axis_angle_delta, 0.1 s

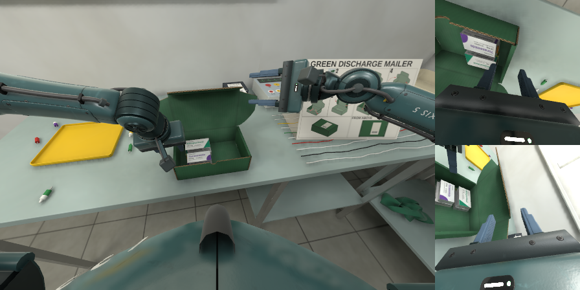R 504 -101 253, 50 82 -27, 43 3 90, 56. L 419 139 105, 41 2 -91, -20 98 -7, 48. Base. Head 0 46. Camera 109 -1 441, 70 0 -72, 0 -100 0

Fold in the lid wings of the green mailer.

right position: 1.2 -3.5 0.7; rotation: 0.58 0.80 -0.15 13.7
left position: 0.5 1.4 1.1; rotation: -0.85 0.20 0.49 15.3; gripper: 5.6
base: 0.0 0.0 0.0
